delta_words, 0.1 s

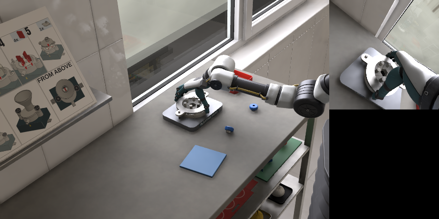R 34 928 1338, -12 99 -1, -81 -9 58, 96, tips 15 -22 118, 21 115 119, 4 116 120, -13 112 119, -28 104 102. Base. Camera 972, -4 57 82, 100 8 0

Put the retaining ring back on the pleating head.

R right 0 tipaway 0t496526506i498479506m501487502r503484504l500501499 B500500500
